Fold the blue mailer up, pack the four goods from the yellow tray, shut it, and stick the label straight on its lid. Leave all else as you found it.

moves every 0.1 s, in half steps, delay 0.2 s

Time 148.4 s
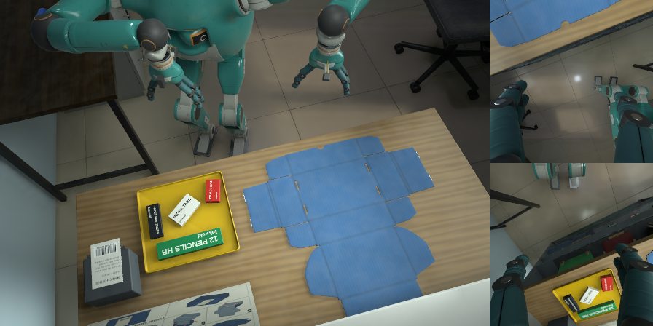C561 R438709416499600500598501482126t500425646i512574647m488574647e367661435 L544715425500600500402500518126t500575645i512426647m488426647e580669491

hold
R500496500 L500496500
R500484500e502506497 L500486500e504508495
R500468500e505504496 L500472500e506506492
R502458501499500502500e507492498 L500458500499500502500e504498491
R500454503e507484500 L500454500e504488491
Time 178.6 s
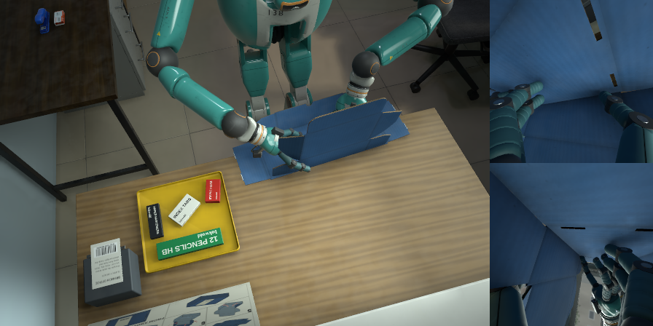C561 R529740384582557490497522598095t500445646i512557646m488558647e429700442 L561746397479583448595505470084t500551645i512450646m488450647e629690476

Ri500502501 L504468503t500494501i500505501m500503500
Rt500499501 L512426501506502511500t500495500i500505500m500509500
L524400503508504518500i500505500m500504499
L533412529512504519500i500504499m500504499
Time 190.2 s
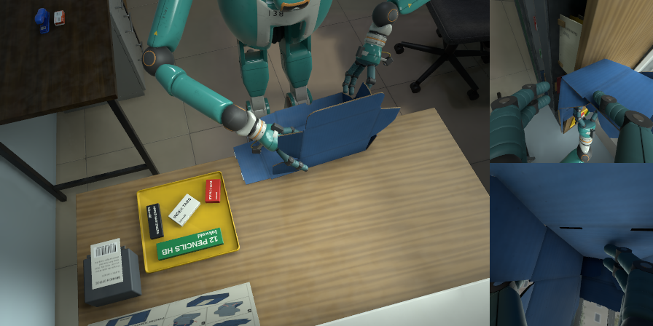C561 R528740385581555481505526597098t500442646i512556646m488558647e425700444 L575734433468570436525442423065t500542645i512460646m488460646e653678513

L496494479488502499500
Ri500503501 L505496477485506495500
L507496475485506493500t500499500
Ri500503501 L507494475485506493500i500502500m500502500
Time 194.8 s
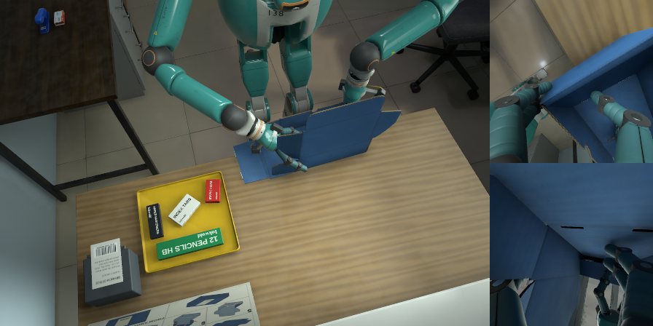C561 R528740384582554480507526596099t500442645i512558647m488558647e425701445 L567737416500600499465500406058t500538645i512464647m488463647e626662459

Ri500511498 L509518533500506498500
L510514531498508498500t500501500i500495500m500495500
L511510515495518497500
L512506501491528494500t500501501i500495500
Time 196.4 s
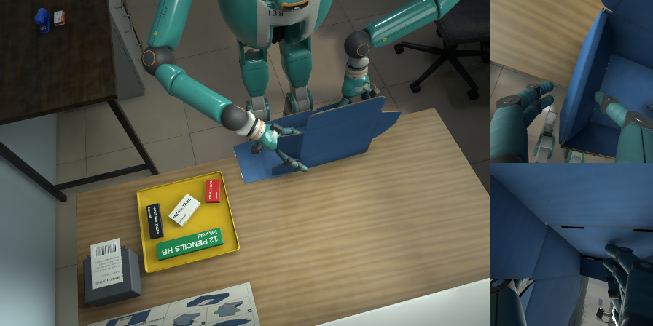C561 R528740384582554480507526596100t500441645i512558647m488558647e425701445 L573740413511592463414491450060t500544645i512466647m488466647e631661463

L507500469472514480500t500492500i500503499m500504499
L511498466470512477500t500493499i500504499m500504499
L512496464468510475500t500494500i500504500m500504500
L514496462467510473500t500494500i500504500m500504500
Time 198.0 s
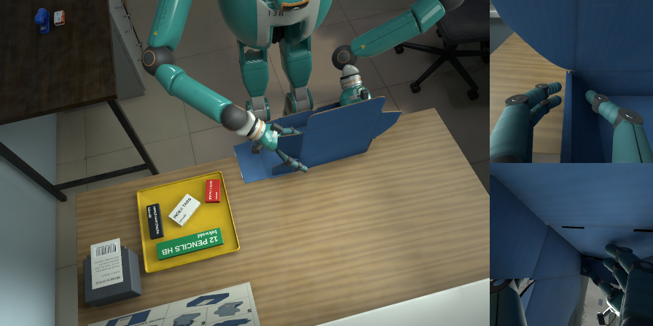C561 R528740384582554479507526596100t500441646i512558647m488558647e425701445 L578737396525554420404507475036t500531646i512478647m488479647e624668460

Li500505500m500506500
Rt500501500 Lm500506500
Li500505500m500506500
Rt500501500 Li500505500m500506500
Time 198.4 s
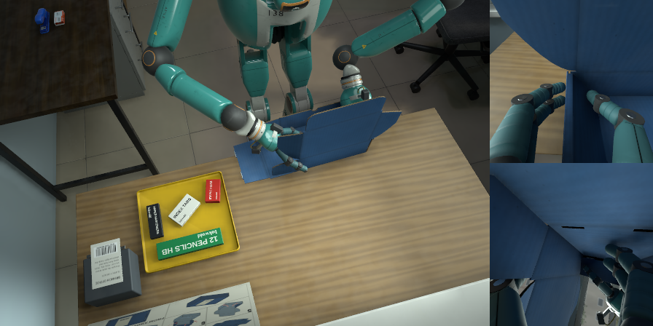C561 R528740384582554480507526596100t500441646i512558647m488558647e425701445 L578737396525555420404507475030t500532646i512484647m488485647e625667460

Rt500501500 Li500502500m500501500
Rt500501500 Lt500487497i500508497m500508496
Rt500501500 Lt500475492i500515493m500516492
Rt500500499 Lt500468488i500521490m500522489
L498502500500500502500t500482493i500515492m500516492
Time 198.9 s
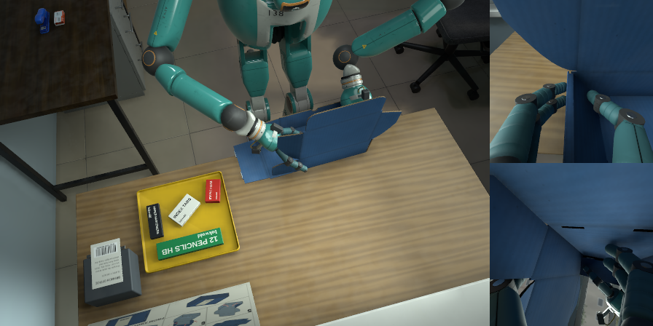C561 R528740384582554480507526596100t500441646i512558647m488558647e425701445 L578737396525555420404507474027t500532646i512487647m488489647e625667460

Ri500510498 L496500501498500510500t500484494i500518492m500519491
L496500501496500518500t500482493i500520491m500521490
L496500499494502521500t500479491i500521490m500523489
Rt500500501 L496500499494502521500i500519491
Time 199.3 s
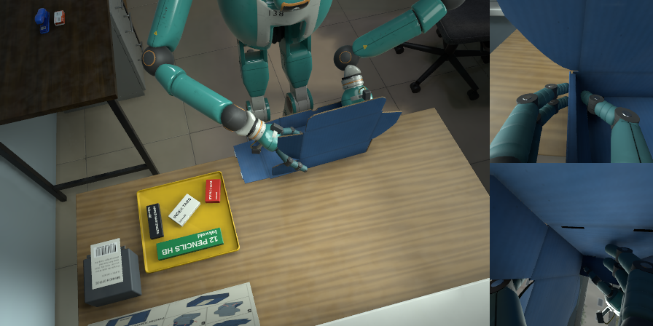C561 R528740384582554480506526596100t500441645i512558646m488558647e425701445 L579737395524555420404504474013t500521643i512491645m488492645e626668460

L496500501495500522500
Rt500501501 L494500501495500522500
L494500499493502523500
L494500499494502521500i500515492m500523488
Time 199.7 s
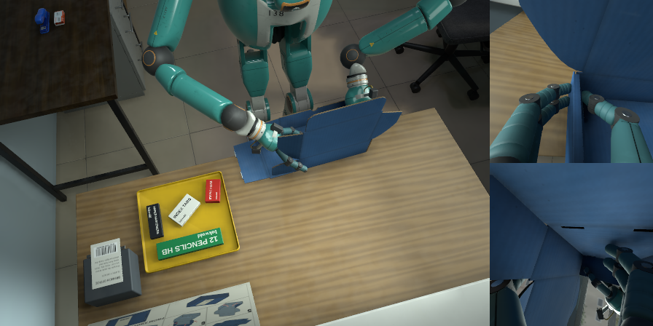C561 R528740384581554480507526596101t500440645i512558646m488558647e425701445 L579737396517554418404489474011t500522644i512494645m488493646e630668464

L492500500497502514500
hold
Rt500502501i500510499
hold
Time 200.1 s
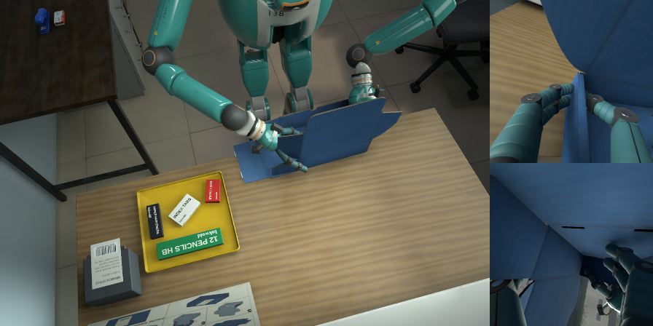C561 R528740384581554479507526596101t500440645i512559646m488558647e425701445 L580738396510553416406477474008t500520643i512497644m488493645e633669468

hold
Ri500509499 L490498500t500484493i500511494m500523488
Rt500502500
L490498500496502507500
L490500500495502513500
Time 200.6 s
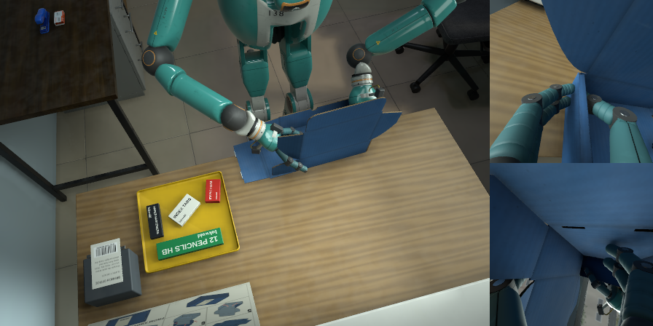C561 R528740384581554479507526596101t500440646i512559646m488558647e425701445 L580738396510553416406477474005t500517643i512498643m488494645e633669468

L490500500497502516500
L490498500497502514500
Ri500508499
hold
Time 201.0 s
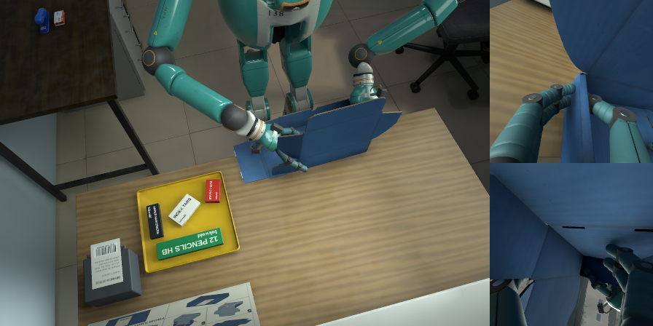C561 R528740384581554480507526596100t500441646i512559646m488558647e425701445 L580738396507553415408472475005t500518643i512499643m488494645e635670470

Lt500482492i500508495m500524487
hold
L490500498500500502500t500484493i500507496m500519490
L490502498504496491500t500488495i500504498m500517492
L490504498509494477500t500490496i500502499m500515493
L490506498512492472500t500492497i500501500m500514494
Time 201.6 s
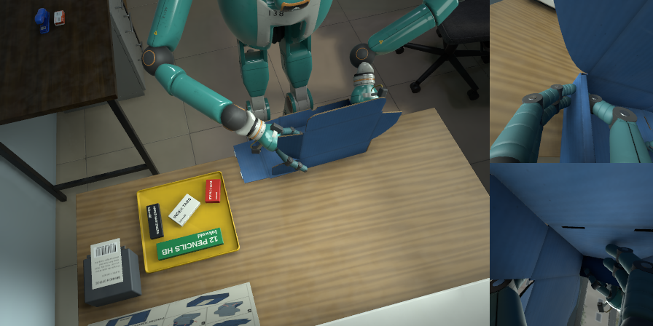C561 R528740384581554479507526596100t500441645i512559646m488558647e425701445 L580738396506552415408470475005t500518643i512499643m488494645e635670470

Rt500501500i500507499 L492508498514492470500t500493497m500515493
L496512499515492468500t500495498
L496518499512492470500t500496499m500513494
Ri500508500 L498528500510496484500
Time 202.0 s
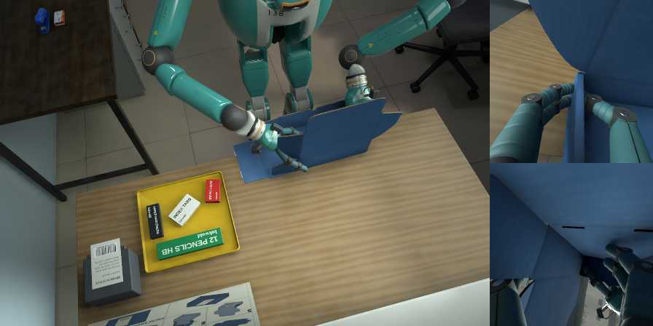C561 R528740384582554480507526596100t500441645i512559646m488558647e425701445 L580738395522556420406492468005t500518643i512497644m488495645e628669463

L498534500m500510495
L498530502t500493498i500506498m500512495
Ri500508499 L498532502t500491497i500507497m500509497
L498534502500500498500
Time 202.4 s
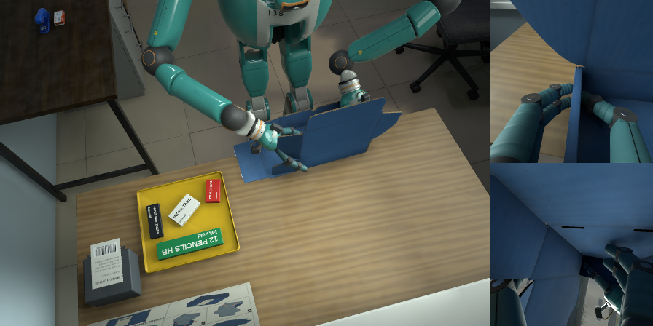C561 R528740384581554480507526596100t500441645i512558647m488558647e425701445 L580740395533556424407506464005t500519643i512496644m488497644e622670458

Rt500501501 L500536502m500509497
hold
Lt500493498i500507497
Ri500510498
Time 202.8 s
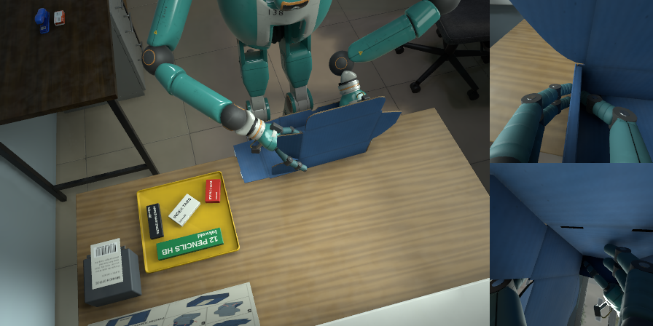C561 R528740385582554480506526596100t500441645i512557647m488558647e425701445 L579741395532558426407506465005t500518643i512496645m488496645e622670459

hold
R500518502 Lt500489496i500510496m500513494
R501502496t500503500i500510498 L500524500t500481491i500516492m500519490
R496482491t500502500i500500499m500496500 L500520500t500480490i500517491m500520489
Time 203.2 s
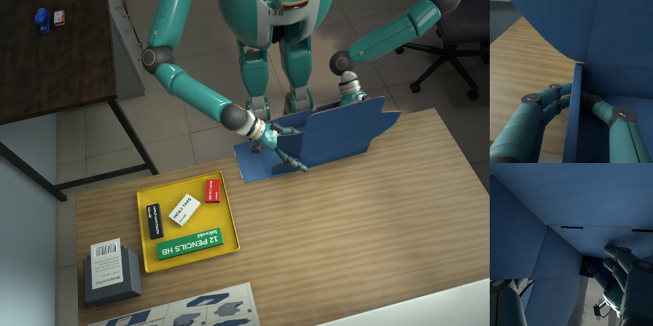C561 R528740385582554480507526596101t500440646i512557647m488558647e425701445 L579742396532560426407506465005t500518643i512496645m488496646e622670458

R478458489i500501500m500501500 L500518500t500478490i500518491m500521489
R459442489t500513501i500487502m500491501 Lm500521489
R444446492t500526500i500479502m500482501
R440456495t500533497i500473500m500475499 Li500518490
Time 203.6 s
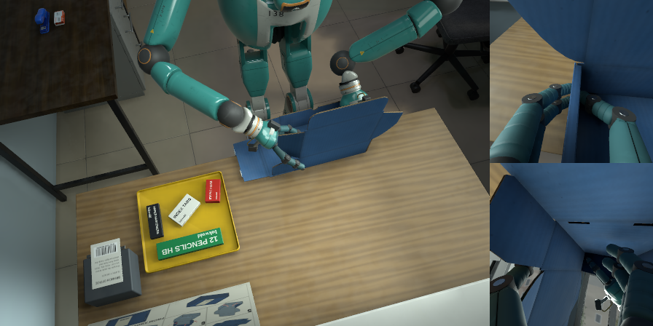C561 R524734383581555479506528596099t500442646i512559646m488556647e422698444 L580742395531560426406506465003t500517643i512497645m488497646e622670458

R438460495t500526496i500478499m500479499
R440462492502502498500t500520494i500481496m500482496e459466512 L502520500
R459452473512510492500t500477501i500513500m500513500
R478444457523520487500t500467501i500517500
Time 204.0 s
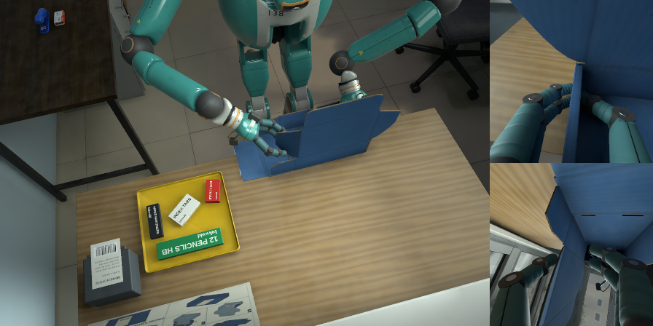C561 R511723382580555478506529596042t500473644i512533647m488533647e412691447 L579741395531559426406506465003t500517643i512497645m488497646e622670458

R488444450528522485500t500473502
R491450447523520487500t500492500
R501470437514512491500i500503500
R515494430
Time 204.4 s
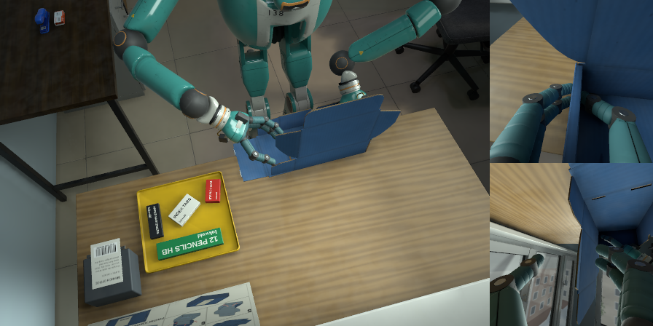C561 R506710374582551475522512597081t500448645i512546647m488546647e410685445 L579741395531559426406506465003t500517643i512497645m488497646e622670458

R521504431
R519504439
R513504456
R506504479 L500518500
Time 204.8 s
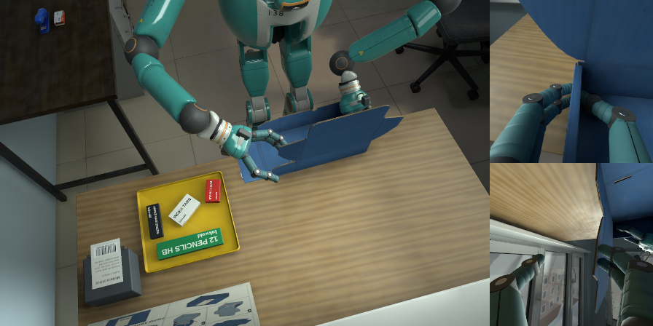C561 R509707359583550475525507597081t500450646i512548647m488548647e419685437 L579742395532559426407507465003t500517643i512497645m488497646e622670458

R494504519 L500510500
R485504554504504501500t500506500i500495500m500501500e447496530 L500504500
R476504577520506504500m500501500 L499502496493504496500
R472504586534508505500m500501500 L500504492
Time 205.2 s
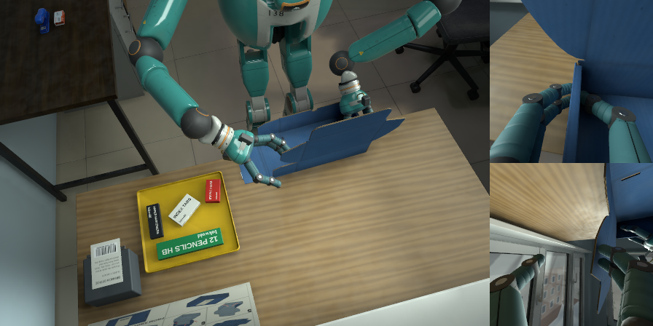C561 R509708359583550475525507597081t500451646i512548647m488549647e422685435 L580741396532560427407507464003t500517643i512497645m488497646e622670458

R472506586540508506500i500496500 L502504490494504499500
R470508586543508507500 L502508492496504499500
R470508584543508507500t500502500 L501516494
R472510584543508507500t500507499i500495499m500494500e460468526 L500522498
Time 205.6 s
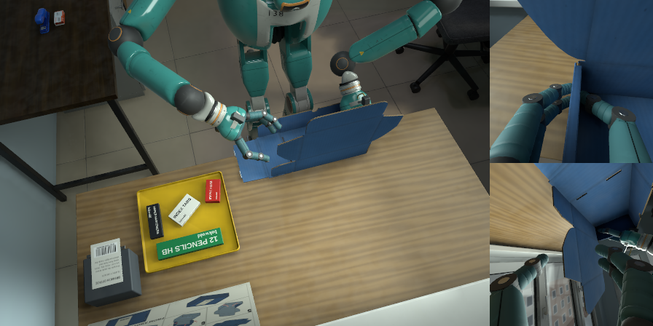C561 R503708378579559482532485594073t500456646i512543647m488549647e408680443 L579741394531558424406507467003t500517643i512497645m488497646e622670458

R477512581542508507500t500501500i500499500m500496500 L502524500
R482516578542508507500m500495500 L502522500
R492520578542508507500t500498500m500495500
R500524578542508507500t500504500i500497500m500497500
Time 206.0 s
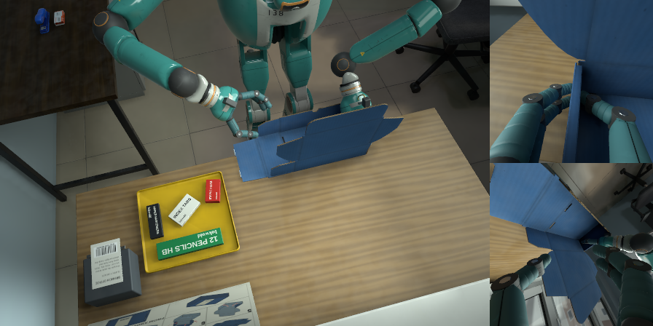C561 R497710397575566497540459582066t500460645i512540646m488546647e400673449 L579741393530559425406507468003t500517643i512497645m488497646e622669458

R504526577542508507500t500499500i500501500m500497500
R504526568538506506500t500499500i500501500m500498500e492496507
R502516539522504503500e495496503
hold
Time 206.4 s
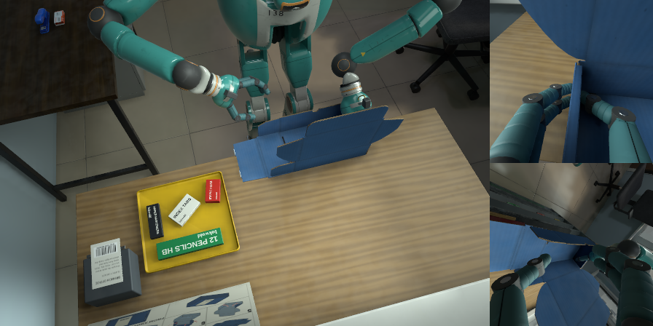C561 R496715415572568513547439563064t500460645i512540647m488542647e396672452 L579742393530560425406506468003t500517643i512497645m488497646e622669458

R500500498
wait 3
R503500496
R503500495
hold
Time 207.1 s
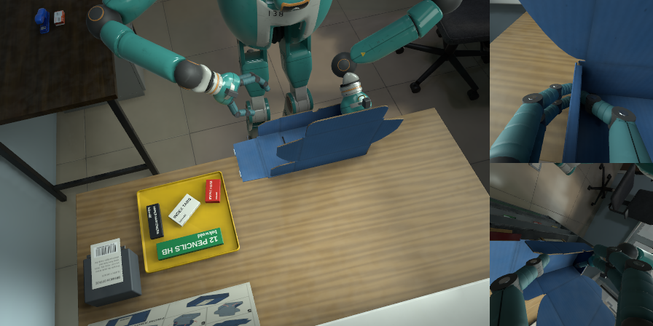C561 R497716418572568516548435559066t500458645i512541647m488541647e395671453 L579742393530560425406506468003t500517643i512497645m488497646e622669458

hold
R500500498
hold
R505506513
R515518538500502500500
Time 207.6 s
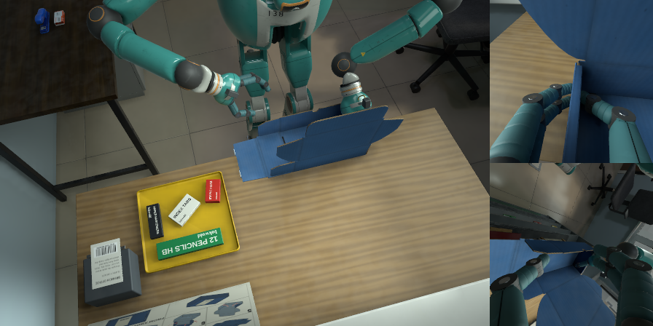C561 R497716418572568516548435559066t500458645i512541647m488541647e396671453 L579742393530560425406506468003t500517643i512497645m488497646e622669458

R524534550
R529544545502504500500
R533550527
R538556504500502500500
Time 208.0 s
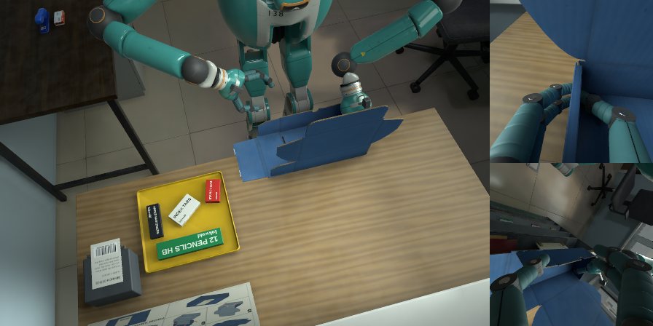C561 R501721426572568515549435558066t500458645i512541647m488541647e395673454 L579742393530559425406506468003t500517643i512497645m488497646e622669458

R528542463500502500500
R506518415500502502500
R498500403
R509496428
